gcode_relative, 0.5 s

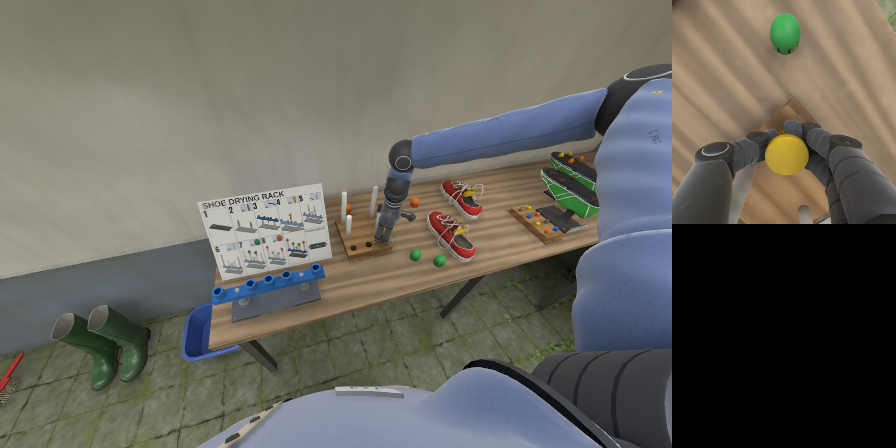R 664 -308 62, 0 0 -100, -78 63 0, 5, tips 0 -17 175, 15 8 177, -15 14 177. Base. Head -10 47. Camera 135 -20 763, 66 -11 -74, -17 -99 0

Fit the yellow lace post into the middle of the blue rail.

G91 G1 X0.0 Y0.0 Z0.0 A0.0 B0.0 C0.0 S23.5
M100 (thumb) 0.0 -12.6 2.8
M100 (index) 0.0 17.1 2.3
M100 (middle) 0.0 12.0 1.6
